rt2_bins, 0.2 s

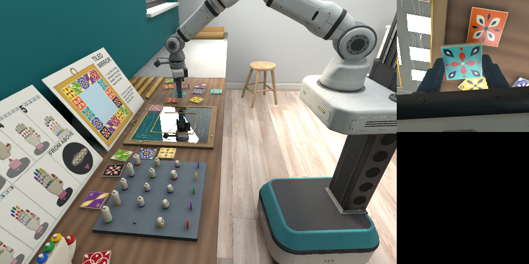R 692 -200 60, -1 0 -100, 12 -99 0, 55. Base. Camera 608 867 502, 0 -85 -53, -100 2 -3

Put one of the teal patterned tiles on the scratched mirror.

0 147 160 127 129 127 104 146 128 128 128
